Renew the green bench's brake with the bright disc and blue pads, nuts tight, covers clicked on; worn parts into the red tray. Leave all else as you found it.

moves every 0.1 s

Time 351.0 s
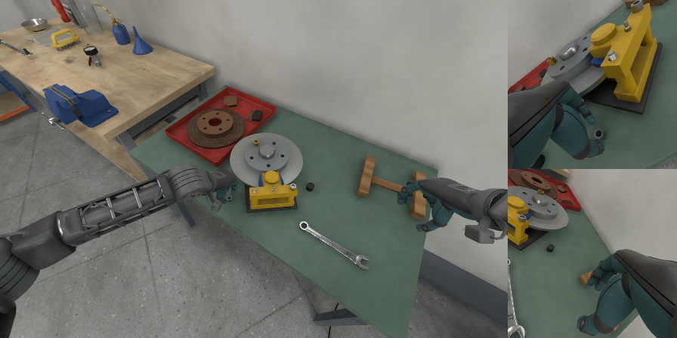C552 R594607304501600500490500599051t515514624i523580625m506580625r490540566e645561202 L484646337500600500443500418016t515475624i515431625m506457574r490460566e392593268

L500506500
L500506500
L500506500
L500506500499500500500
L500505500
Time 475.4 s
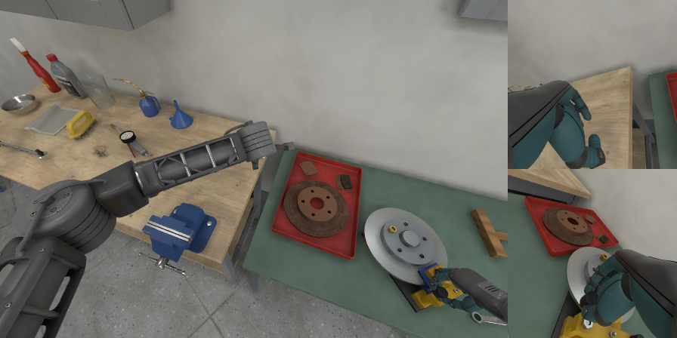C552 R629653270499600501478499598017t515529624i524561625m506562625r490543556e623608159 L503625358500600504522504403015t517474607i517432608m506457574r490459566e428578286

R522497493500506499500
R511502497
hold
hold
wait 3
R499500500
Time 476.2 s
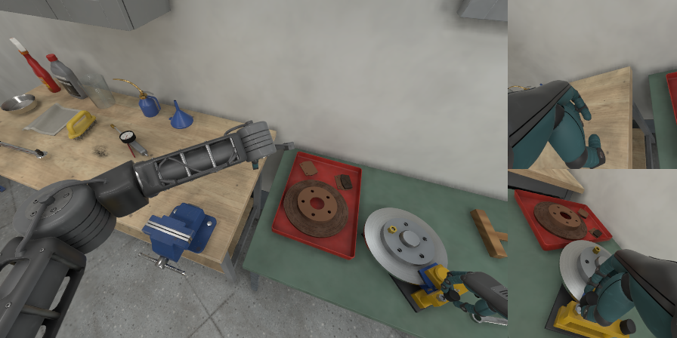C552 R633654269500600501482499598017t515529624i524561625m506562625r490543556e622609157 L503625358500600504523504403015t517474607i517432608m506457574r490459566e428578286

hold
hold
hold
R501510500
R501519500500500501500
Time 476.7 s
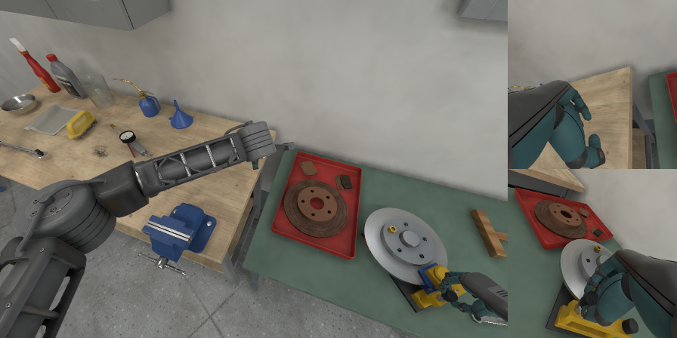C552 R633657269500600501482499598017t515529624i524561625m506562625r490543556e621609157 L503625358500600504523504403015t517474607i517432608m506457574r490459566e428578286

R501515500t500513496
hold
R500500500
hold
hold
R500502500
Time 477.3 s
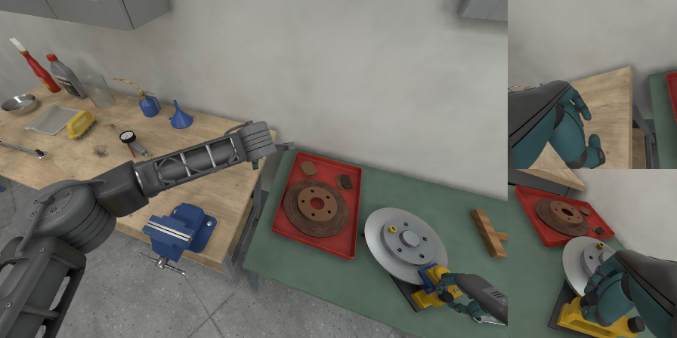C552 R633659269499600501482499598017t515529624i524561625m506562625r490543556e621610158 L503625358500600504523504403015t517474607i517432608m506457574r490459566e428578286

R500504500
R500505500
R500506500
R500506500
R500505500
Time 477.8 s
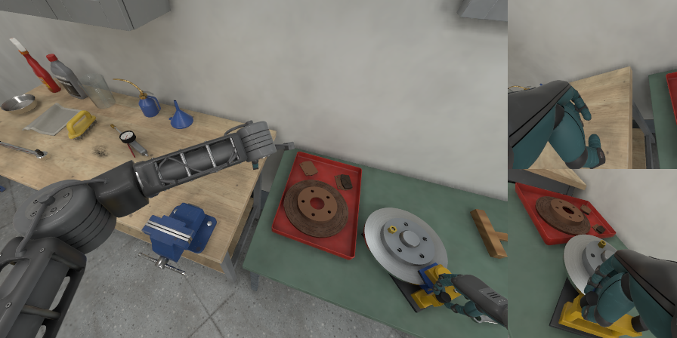C552 R633662269499600501482499598017t514529624i524561625m506562625r490543556e620611158 L503625358500600504523504403015t517474607i517432608m506457574r490459566e428578286

R500505501
R500505501
R500499500
hold
hold
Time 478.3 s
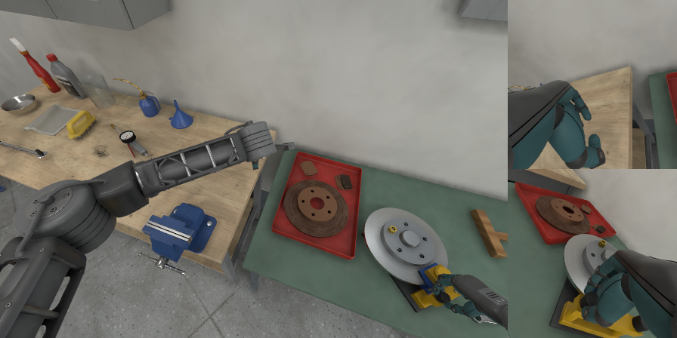C552 R633662269499600501482499598017t514529624i524560625m506561625r490543556e620611158 L503625358500600504523504403015t517474607i517432608m506457574r490459566e428578286

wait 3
Rt501509498i499497499m500496498
Rt500502500i500499500m500499500
Rt500498500i500501500m500501500
Rt500497500i500503500m500504500
Rt500494500i500508500m500508500r500500501
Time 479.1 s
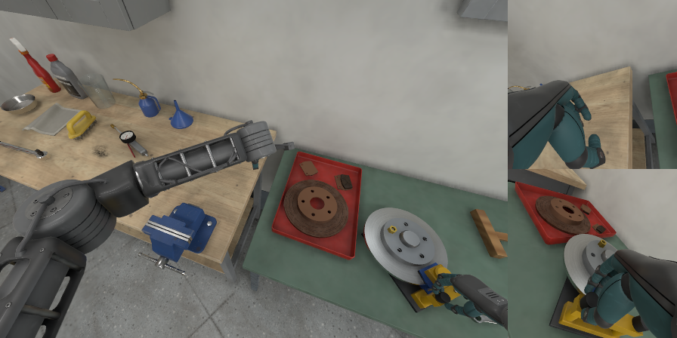C552 R633662269499600501482499598023t514526624i524563625m506564625r490543556e620611158 L503625358500600504523504403015t517474607i517432608m506457574r490459566e428578286

Rt501493500i500510500m500509500r500499505
Rt501497500i500507500r500497506
Rr500498507
R500496501r500499505
R500485503r500500504
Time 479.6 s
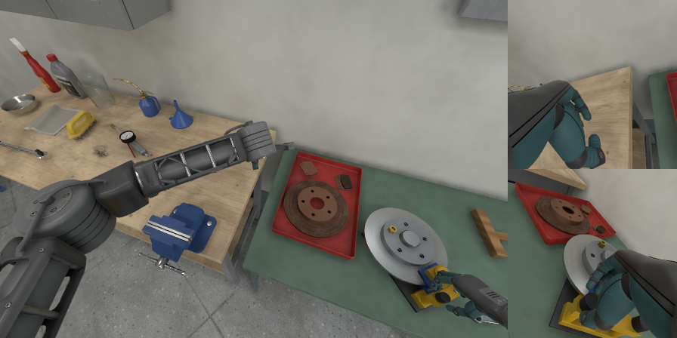C552 R633661269499600501482499598035t515522624i524571625m506572625r490540564e621611158 L503625358500600504523504403015t517474607i517432608m506457574r490459566e428578287

R500478507
R499488516
R498501520
R499508513
R500510504
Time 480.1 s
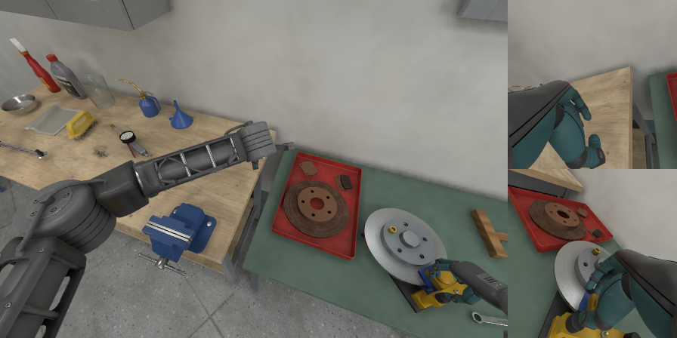C552 R633658276499600501482499598036t516521624i524571625m506572625r490540566e625610164 L503625358500600504523504403015t517474607i517432608m506457574r490459566e428578286

R500511499
R499513498
R498513498t498502500
Rt497503500
Rt497504500
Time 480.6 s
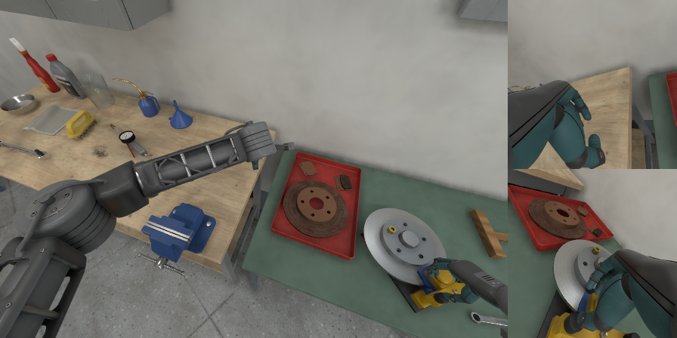C552 R633658276500600500482500598038t517519624i524571625m506572625r490540566e625610165 L503625358500600504523504403015t517474607i517432608m506457574r490459566e428578286

Rt497505500
Rt496505500
R498506497t496506500 L496494495t498512502i498488502
R498495497 L491485487t498516510i498480515
R501481492t496490501i500514500m500513500 L487476479t498518516i498481516
R507468483t500481500i500518500m500517500 L485469474t499512513
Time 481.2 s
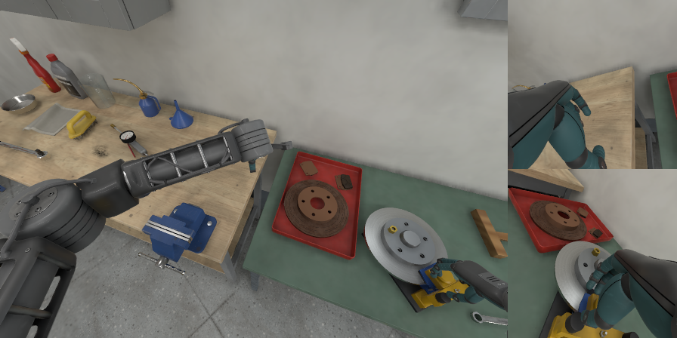C552 R633654275499600500482500598038t513522625i524575625m506575625r490540566e625609163 L500619353500600504523504403040t515489617i515413622m506457574r490459566e423576286

R512465474t502483500m500514500 L484465470
R512466470e485503482 L482464469e475483494
R512466469e483509487 L483468472
R513466470 L486474477
R512470472 L492483484
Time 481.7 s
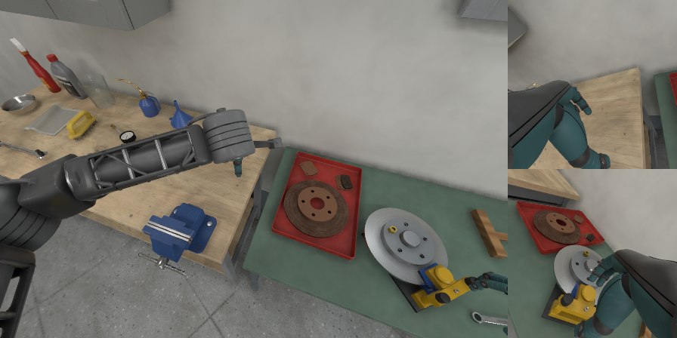C552 R639636259499600502482498598069t515505625i524589625m506589625r490540566e618611154 L492602338500600504522504403047t515495624i515410624m506457574r490459566e411569282

R510476477 L497492493
R506484486
hold
R501499499
hold
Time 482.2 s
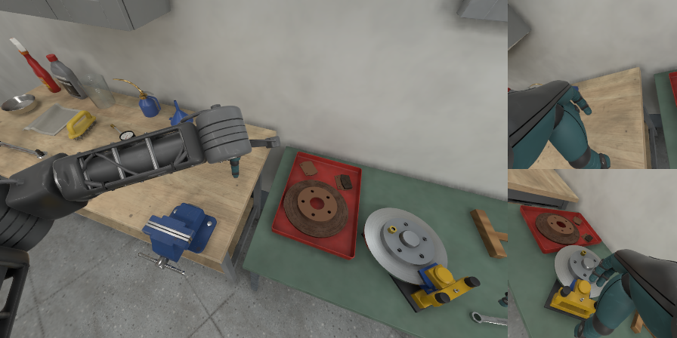C552 R642628252499600501482499598069t515505625i524589625m506589625r490540566e616611152 L491600336500600504523504403047t515496623i515410624m506457574r490459566e410568282

hold
hold
hold
hold
hold
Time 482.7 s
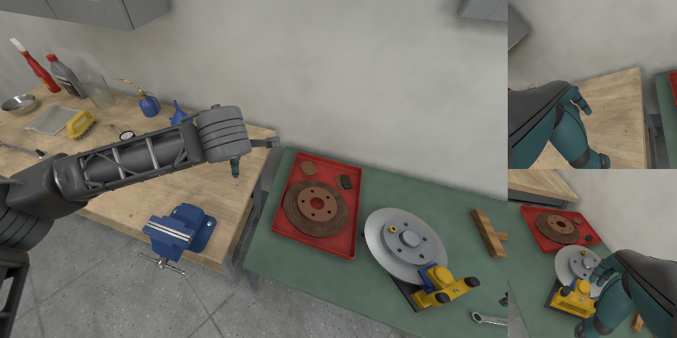C552 R642628252499600501482499598069t515505625i524589625m506589625r490540566e616611152 L491600336500600504523504403047t515496623i515410624m506457574r490459566e410568282

hold
hold
hold
hold
hold
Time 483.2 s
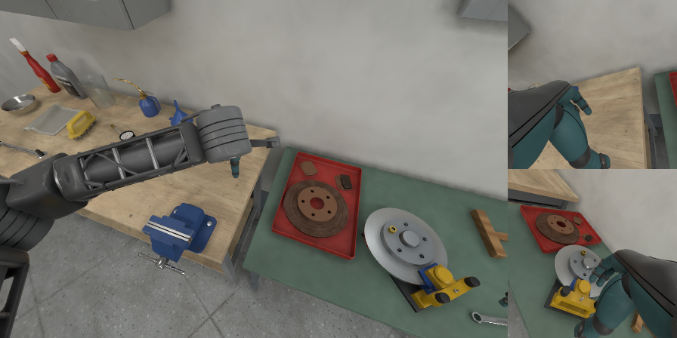C552 R642628252499600501482499598069t515505625i524589625m506589625r490540566e616611152 L491600336500600504523504403047t515496623i515410624m506457574r490459566e410568282

done
